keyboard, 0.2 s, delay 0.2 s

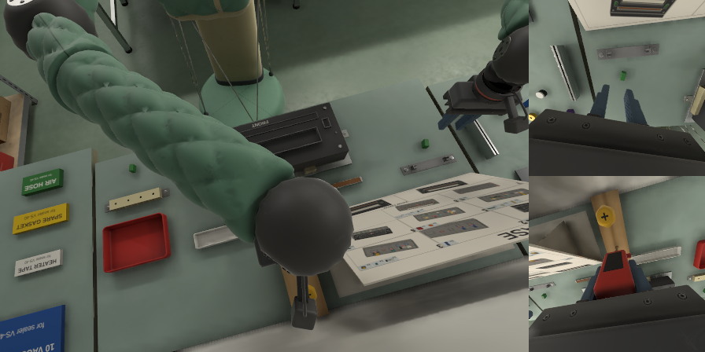R 14 450 39, -1 100 0, -97 -1 -24, 42. L 391 562 321, 0 100 0, -100 0 7, 28. Camera 665, -8 94 34, 100 8 0

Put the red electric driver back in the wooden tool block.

R> f20 x10
